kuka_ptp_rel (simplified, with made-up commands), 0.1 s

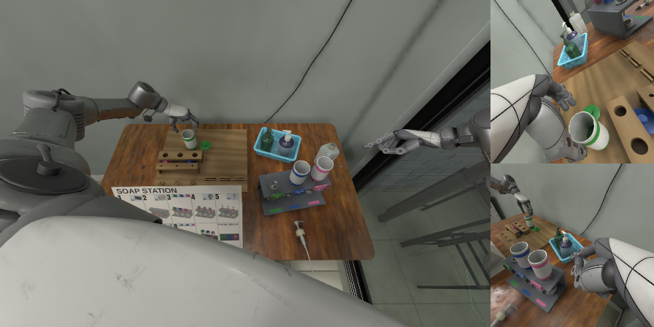R joints 35 44 -21 85 93 -84 -9, 618 -262 300, -47 33 -82, 68 73 -10, 0, tips 27 85 103, 30 114 134, 5 43 70, -11 40 63. L joints 37 64 -75 48 -28 49 75, 591 516 144, 0 0 -100, -54 84 0, 68, tips 12 -9 134, 26 -93 135, 7 -93 135, -11 -44 71. Torso joints 913. Base. Head 22 58. Camera 120 27 847, 49 20 -85, 37 -93 0

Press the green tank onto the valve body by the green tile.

R: PTP_REL {A1 -0.02, A2 0.02, A3 0.01, A4 0.05, A5 0.00, A6 0.01, A7 0.02}
L: PTP_REL {A1 -0.29, A2 -1.16, A3 0.04, A4 -1.68, A5 0.37, A6 0.33, A7 -0.93}
